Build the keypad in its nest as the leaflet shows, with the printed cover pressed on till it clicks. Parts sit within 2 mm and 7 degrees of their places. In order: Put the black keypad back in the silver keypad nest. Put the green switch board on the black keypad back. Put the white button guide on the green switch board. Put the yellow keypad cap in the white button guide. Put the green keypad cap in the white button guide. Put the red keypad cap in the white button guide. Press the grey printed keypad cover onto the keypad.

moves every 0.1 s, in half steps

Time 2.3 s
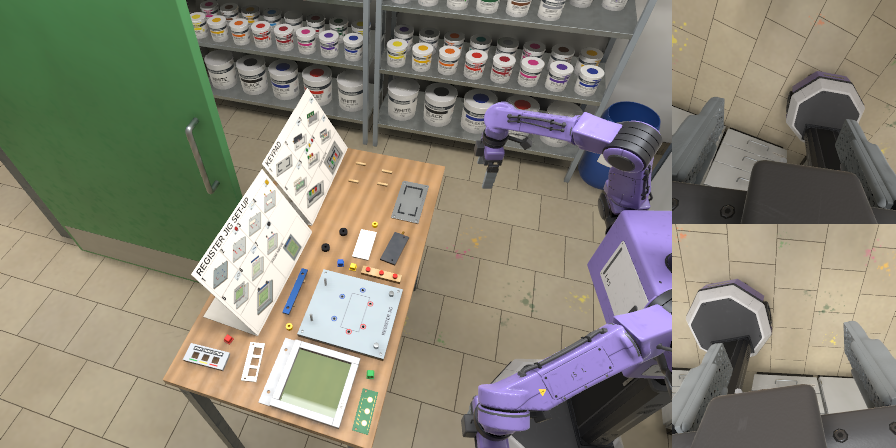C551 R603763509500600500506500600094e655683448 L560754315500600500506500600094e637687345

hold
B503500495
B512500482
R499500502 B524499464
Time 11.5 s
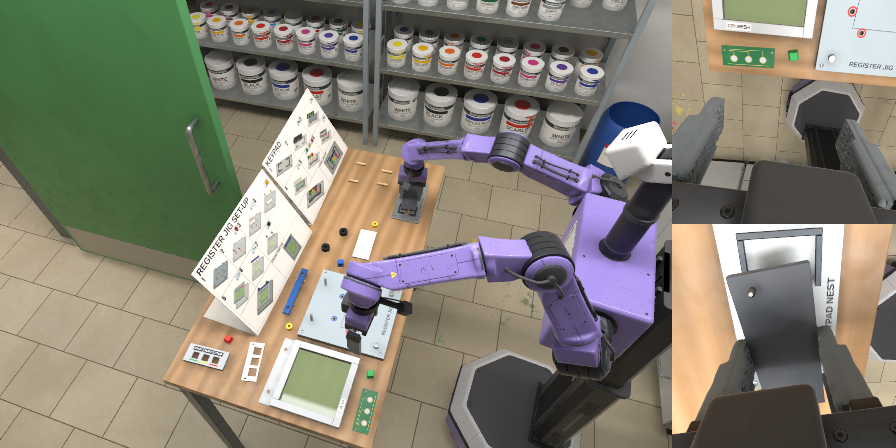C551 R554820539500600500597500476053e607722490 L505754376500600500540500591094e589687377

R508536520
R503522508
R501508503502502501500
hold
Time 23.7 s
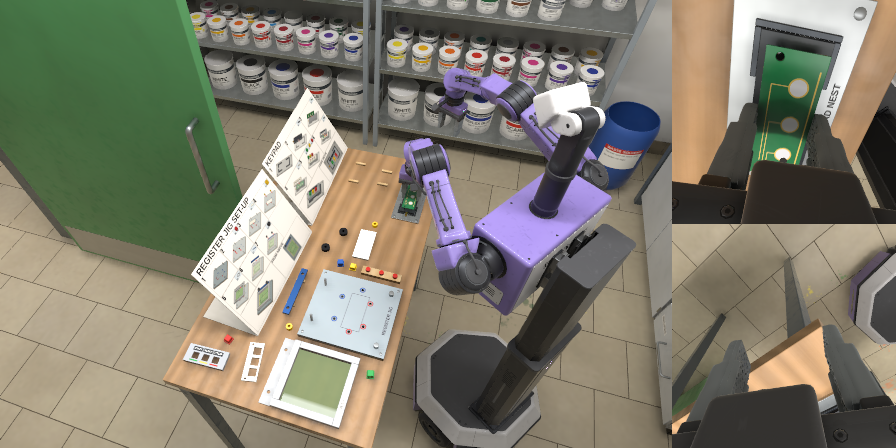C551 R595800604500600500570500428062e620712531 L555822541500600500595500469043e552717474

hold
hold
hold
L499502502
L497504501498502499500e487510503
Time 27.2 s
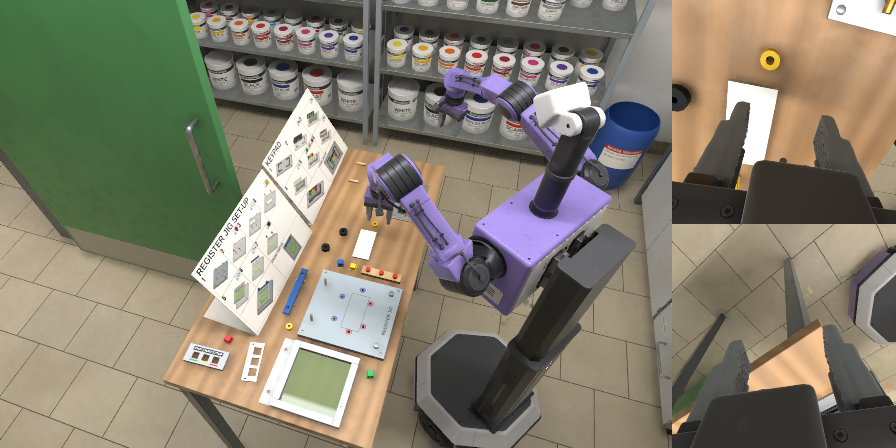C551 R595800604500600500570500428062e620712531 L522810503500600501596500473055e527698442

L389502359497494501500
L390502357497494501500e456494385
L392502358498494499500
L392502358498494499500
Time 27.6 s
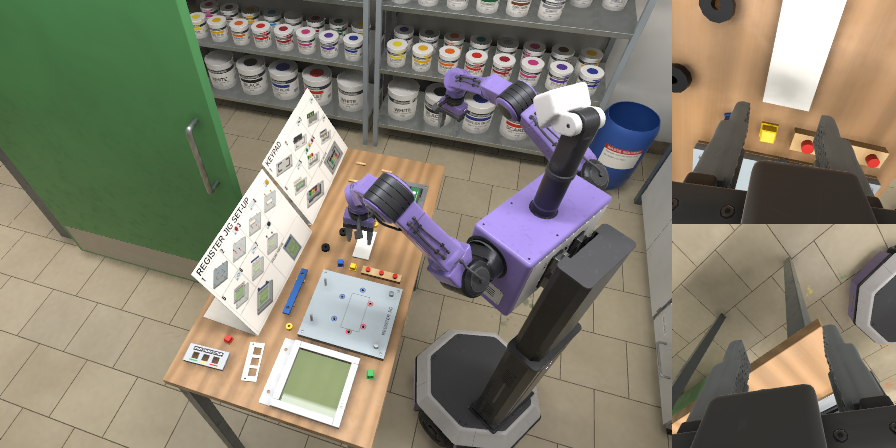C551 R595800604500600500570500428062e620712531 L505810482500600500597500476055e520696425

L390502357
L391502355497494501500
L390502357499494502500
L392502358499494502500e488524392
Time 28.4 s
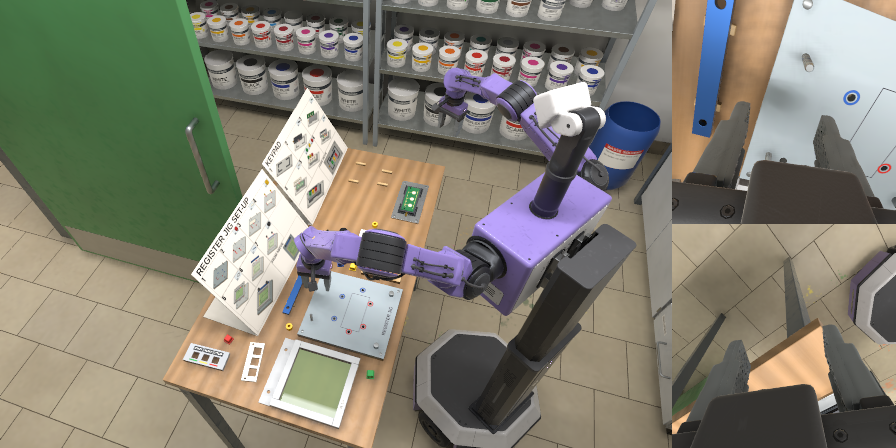C551 R595799604500600500570500428062e620712531 L471811440501600501598500482055e515701394

L388500356497494501500e497502512
L385498357497494501500e486510520
L384498360499494502500e476524517
L380498363e465544498
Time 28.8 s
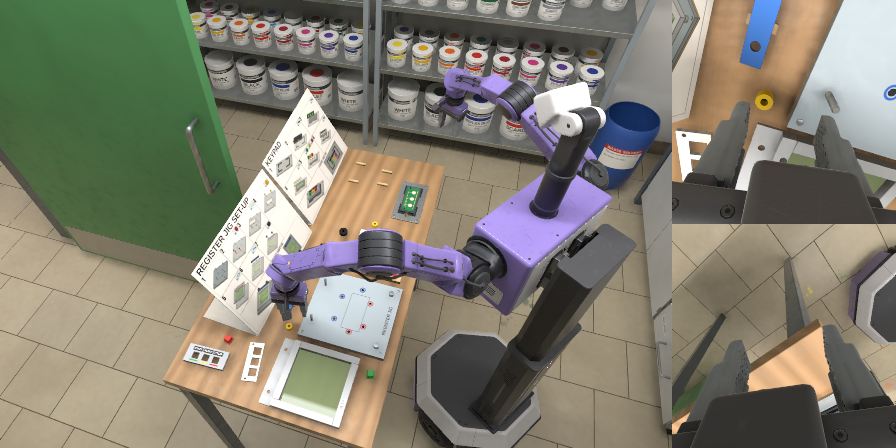C551 R595800604500600500570500428062e620712531 L454811419501600500599499485055e514702395

L374500371499496502500e458566482
L371502386499496502503
L386522420
L407540454
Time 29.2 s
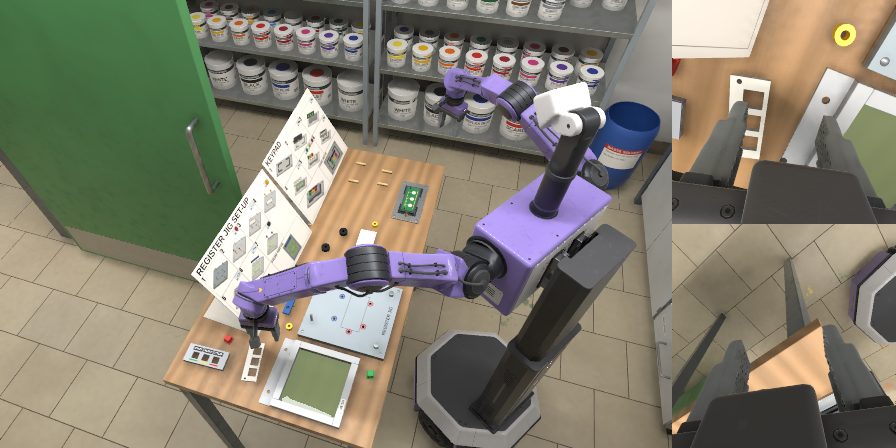C551 R595799604500600500570500428062e620712531 L435811401501600501599499487058e507714393

L441540480
L468526493
hold
hold
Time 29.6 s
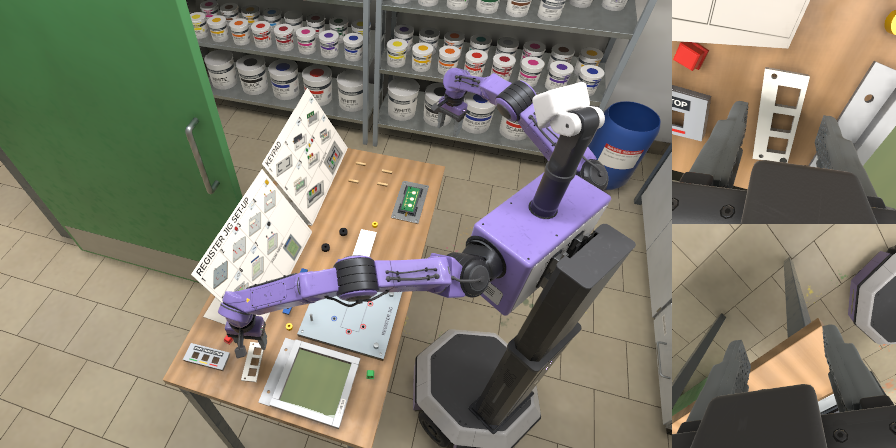C551 R595800604500600500570500428062e620712531 L427816399501600500599499487058e502723393

hold
hold
hold
hold
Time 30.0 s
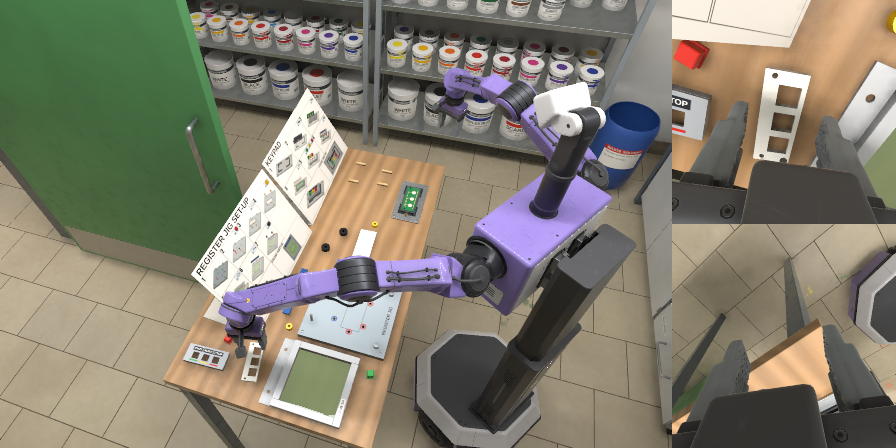C551 R595800604500600500570500428062e620712531 L427816399500600500599500487058e502724393

hold
hold
hold
L496516480
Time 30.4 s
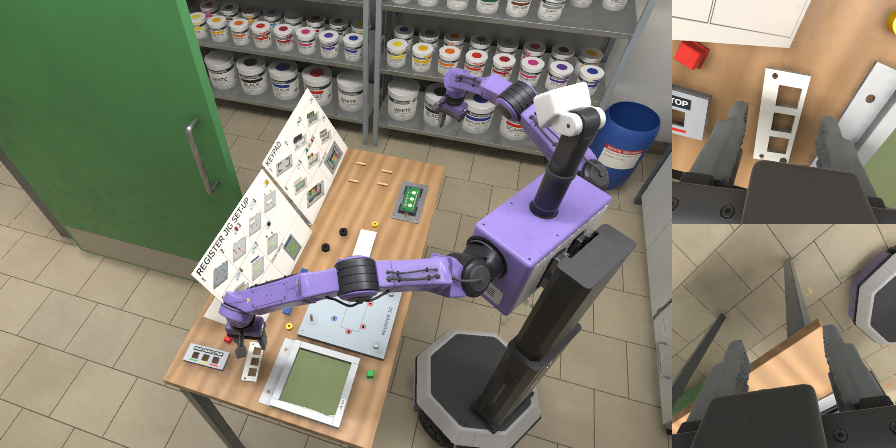C551 R595799604500600500570500428062e620712531 L427816399500600500599500487058e502724393

L495534464
L495554460
L498564472
L498560486
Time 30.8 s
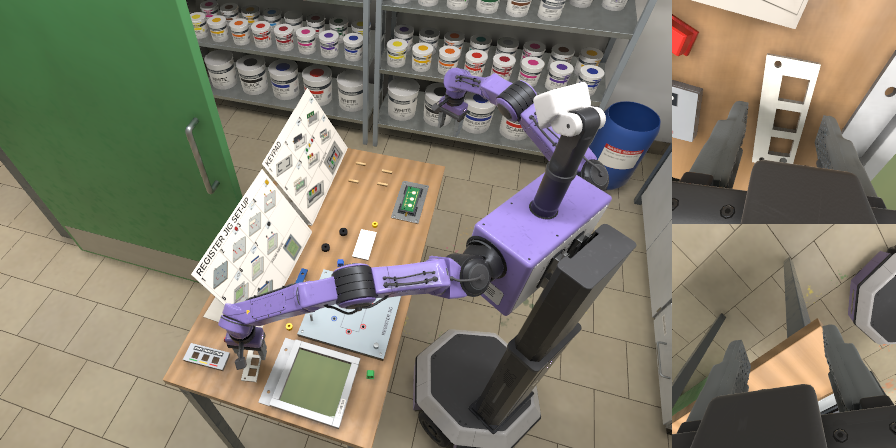C551 R595799604500600500570500428062e620712531 L427824394500600500599500487058e501729392

L500548496
L500530500
hold
hold
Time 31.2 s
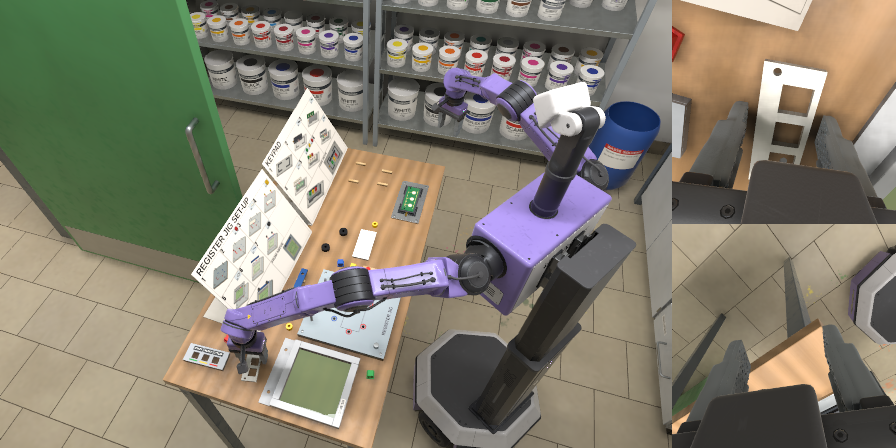C551 R595800604500600500570500428062e620712531 L427829393500600500599500487058e500733392

L501502498500500500476
hold
hold
hold
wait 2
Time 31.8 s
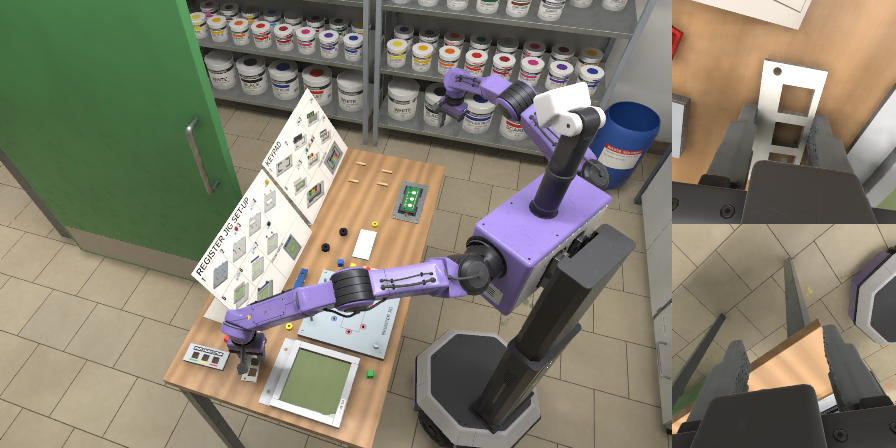C551 R595800604500600500570500428062e620712531 L427829393500600500599500487043e500733392

L502474501
L505446504
L523412516
L550394529500502500500
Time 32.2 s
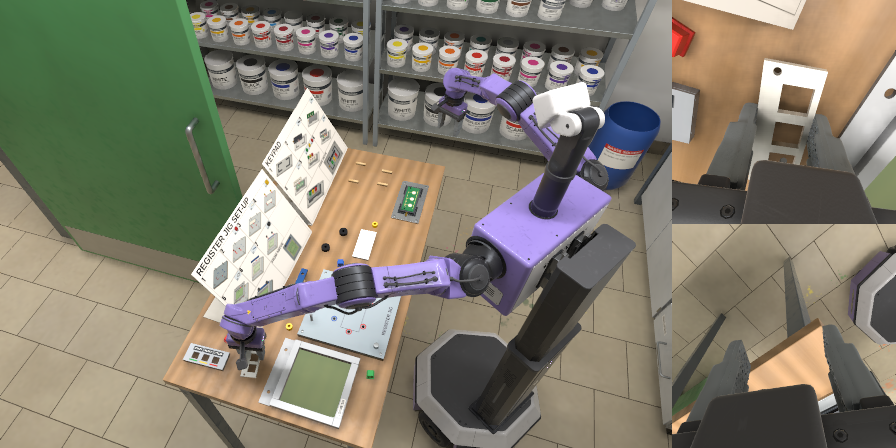C551 R595799604500600500570500428062e620712531 L428821395500600500599500487043e501728391

L585406549
L614432563498502499500e565366527
L629464581499502497500e563380544
L633484596499504497500
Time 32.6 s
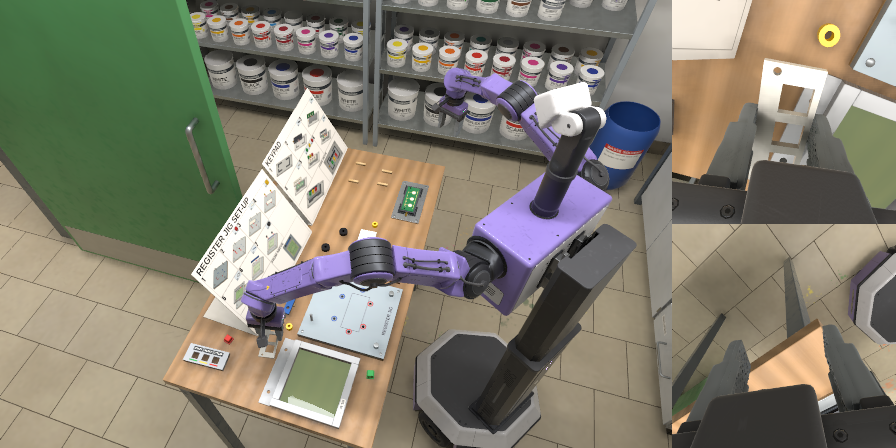C551 R595799604500600500570500428062e620712531 L444811405499600500599501486043e510708394

L629494610
L623498621501506498500
L618500627
L616500632501506498500
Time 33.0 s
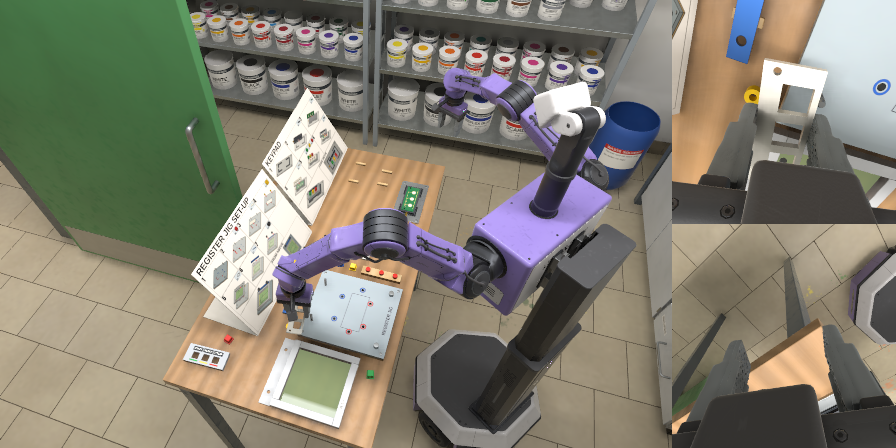C551 R595799604500600500570500428062e620712531 L462810423499600500599501483043e518696403

L612500635501506498500
L609502636501506498500
L607502637501506498500
L606502639501506498500
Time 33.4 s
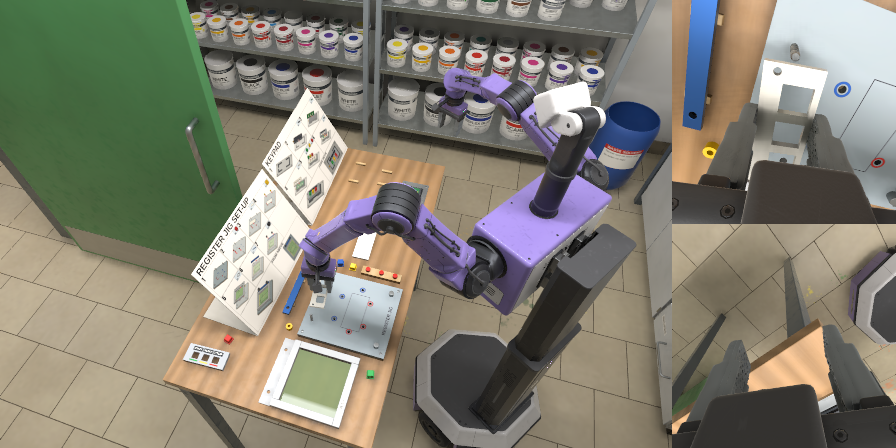C551 R595800604500600500570500428062e620712531 L478810443499600500598501481043e524691415

L606502639501506498500
L607502641501506498500
L608502640501506498500
L607502641500506500500
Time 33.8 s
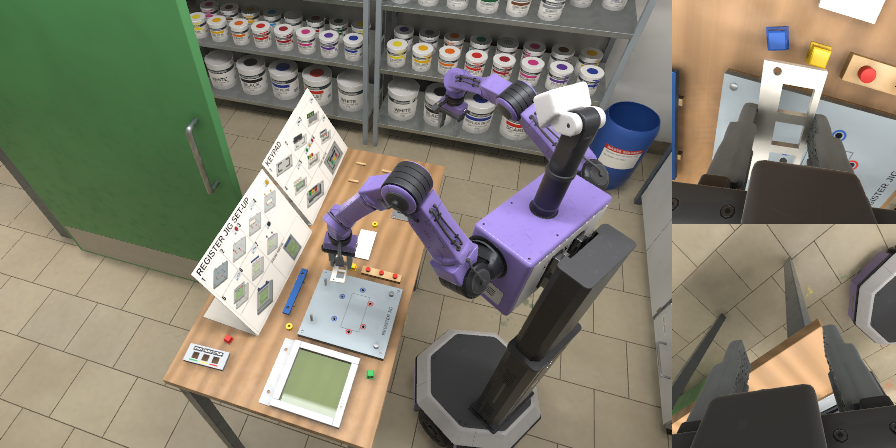C551 R595800604500600500570500428062e620712531 L494810464499600500598501478043e531689428

L608502640501506498500
L608502640501506498500
L608502640501506498500
L608502640501506498500
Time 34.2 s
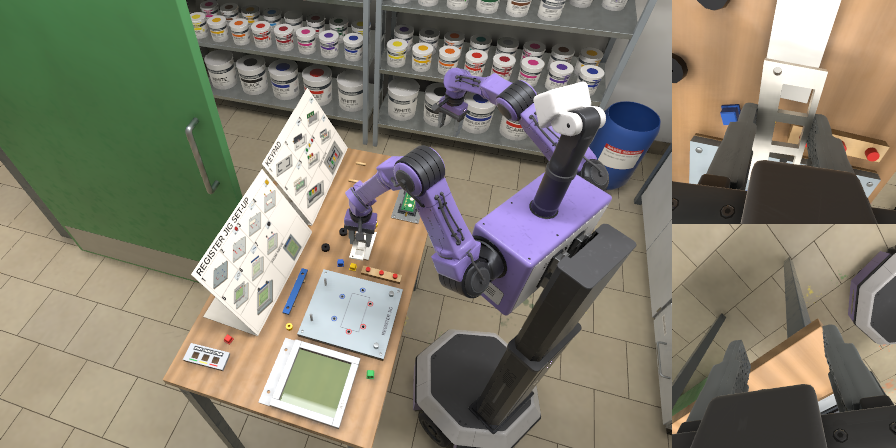C551 R595800604500600500570500428062e620712531 L509810485499600499597501475043e539689441

L608502638501506498500
L610502639501506498500
L610502639501506498500
L610502639501506498500
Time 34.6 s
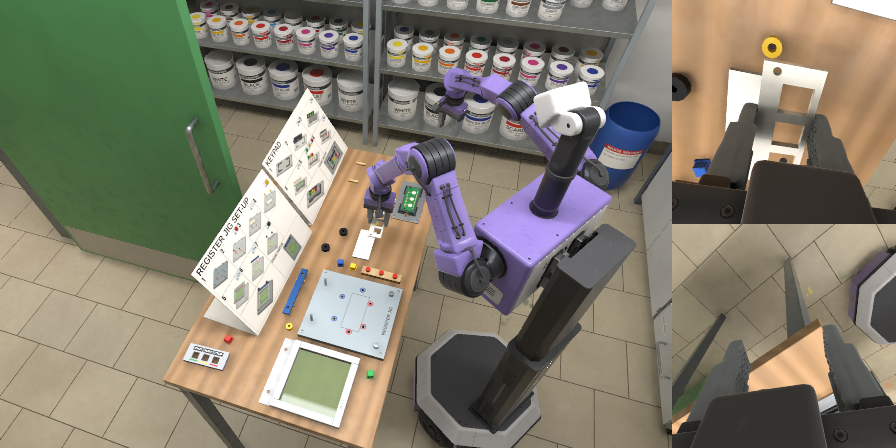C551 R595800604500600500570500428062e620712531 L525810506499600499596500472043e548693453

L613502638501506498500e532544562
L612502635501506498500e508552555
L612506635503506499500e487564554
L608512633e479578557
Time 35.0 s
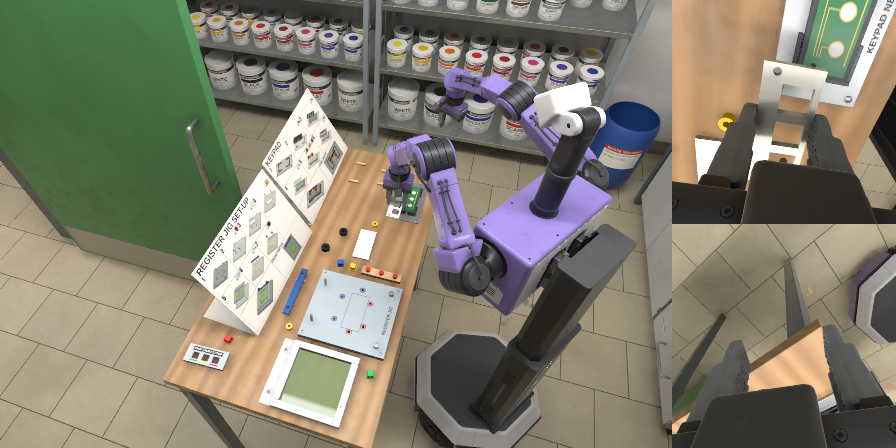C551 R595800604500600500570500428062e620712531 L542811526500600499595500469043e551700462

L598528624e478592563
L585544608e481602562
L561556576e480594550
L537560547503500499500e481578535
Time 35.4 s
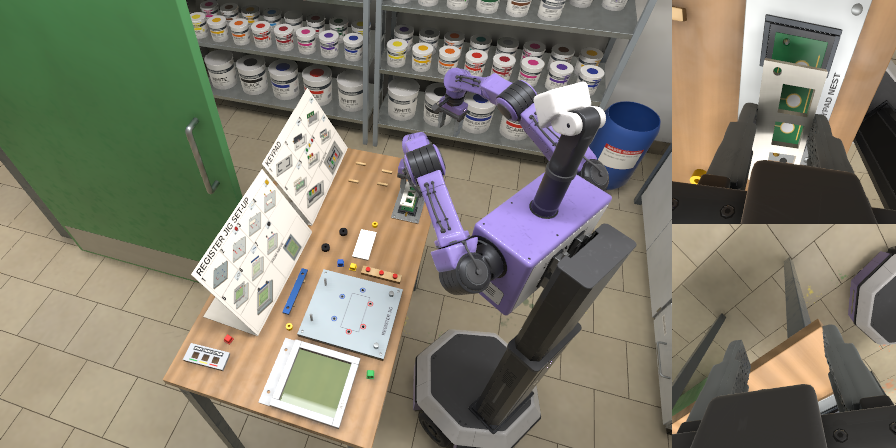C551 R595800604500600500570500428062e620712531 L555817542500600499595500468043e548715472

L516546521e484550519
hold
hold
hold
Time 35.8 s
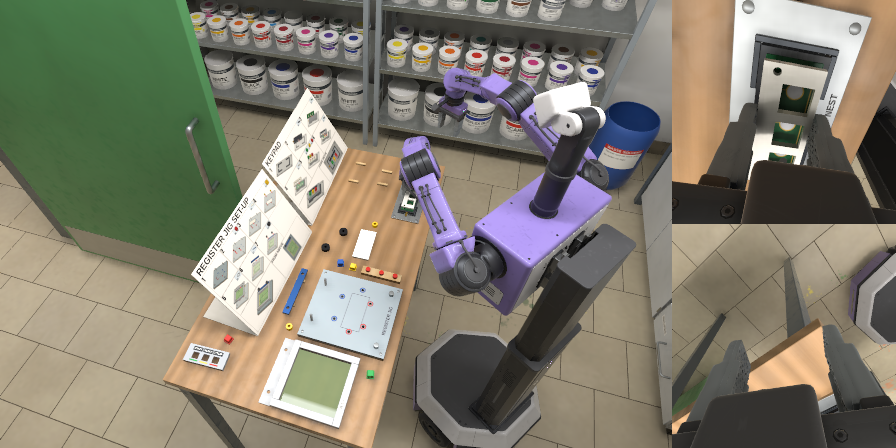C551 R595799604500600500570500428062e620712531 L556822544500600500595500468043e546721474

hold
hold
L500504500
L500506500
L500510500
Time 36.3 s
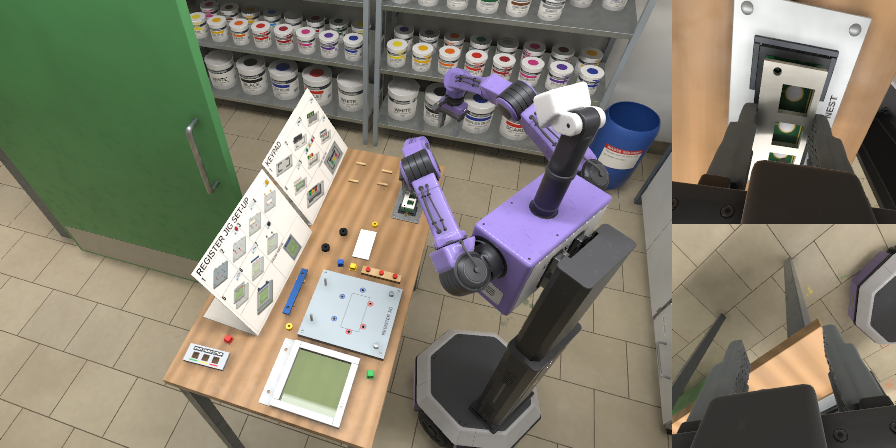C551 R595800604500600500570500428062e620712531 L556822544500600500595500468043e546721474

L500510500
L500512500
L500512500
hold
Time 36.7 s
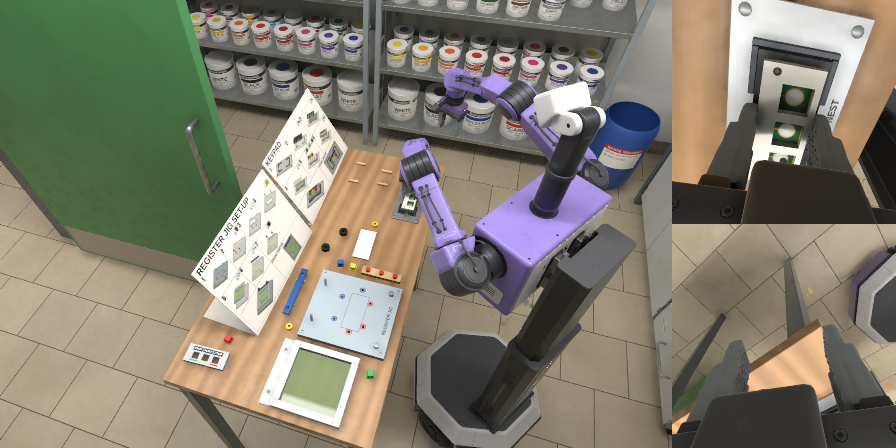C551 R595800604500600500570500428062e620712531 L556824544500600500595500468043e546722475

hold
hold
hold
L501500498500500500510
L500500500500500500509
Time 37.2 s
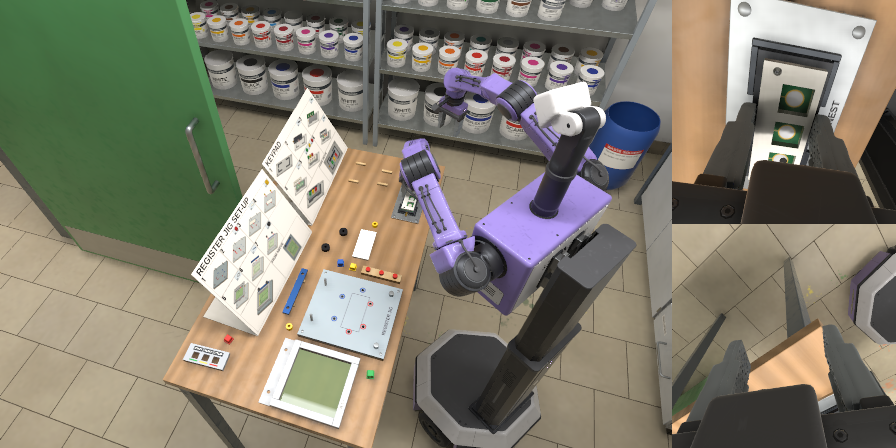C551 R595800604500600500570500428062e620712531 L556825544500600500595500468053e546723475

hold
L500500500
hold
hold
L495472493
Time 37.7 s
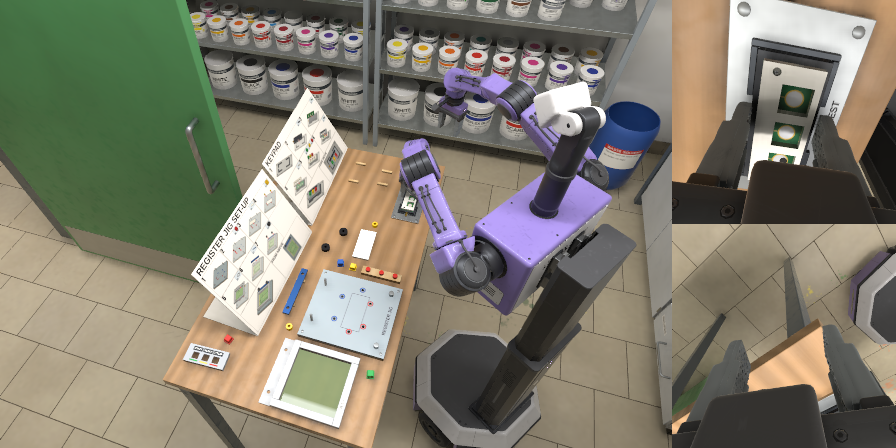C551 R595800604500600500570500428062e620712531 L556825544500600500595500468052e546723475

L486446482500502500500
L460436449500516500500
L435446410500536500494
L412464379500560500500
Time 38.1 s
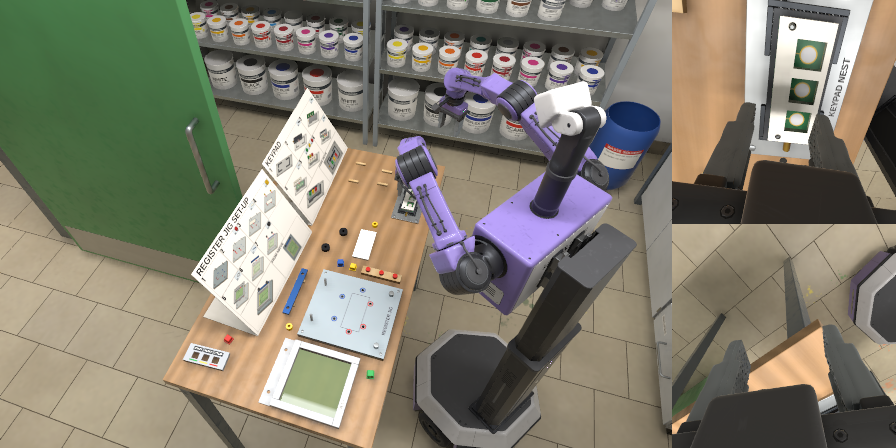C551 R595800604500600500570500428062e620712531 L550816536500600500591501459046e542715469

L400480364498582499494e392446394
L396492358498596499500e384466383
L397498356498602499494e384482372
L397500356498604499500e392494362
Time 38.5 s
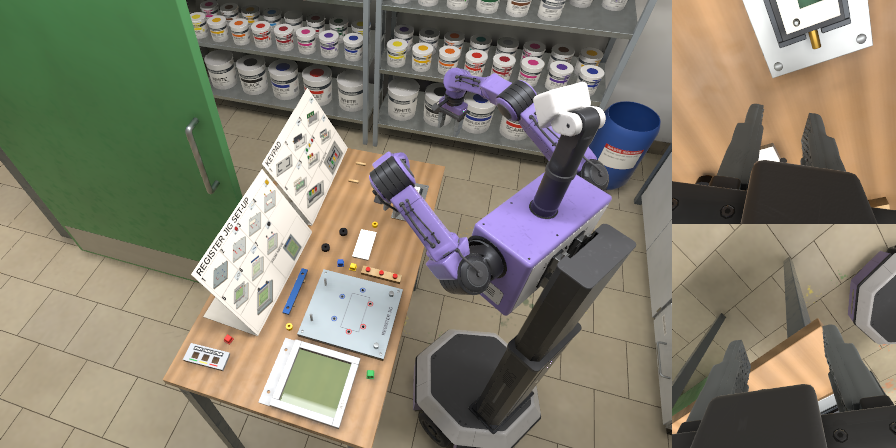C551 R595800604500600500570500428062e620712531 L533814515500600500562500422034e526707452

L397500356500606500500e399506352
L396502353500606500500e406518342
L396502353500606500500e417530332
L396502353497604501500e430542325
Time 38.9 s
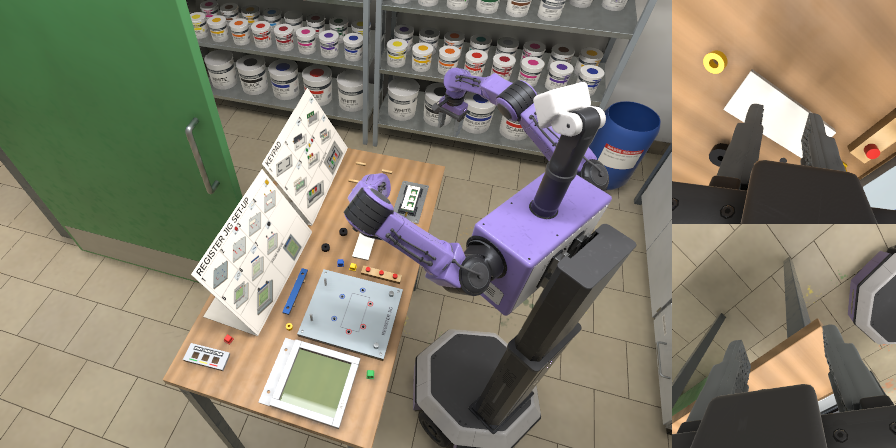C551 R595799604500600500570500428062e620712531 L517814493500600501512501401034e510708429

L397502356497598501500e447554322
L407502372499578502500e466556338
L420504390499554502500e483552362
L448504425
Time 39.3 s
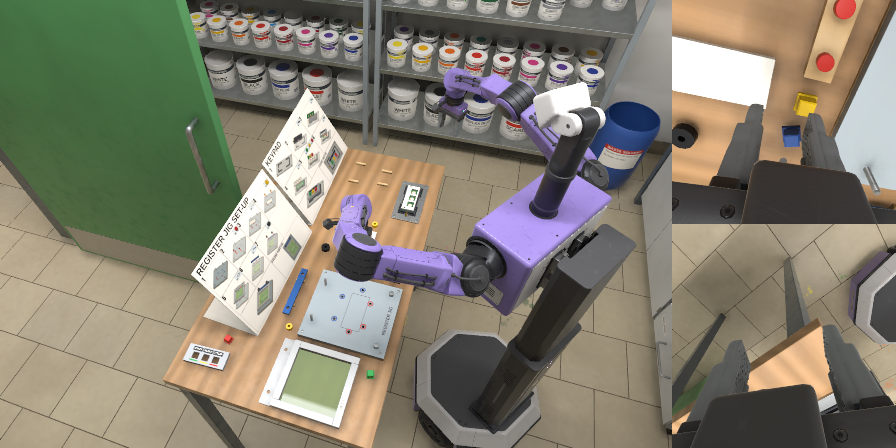C551 R595799604500600500570500428062e620712531 L503814474500600501472501404034e503716403

L472504457497514501500
hold
hold
hold
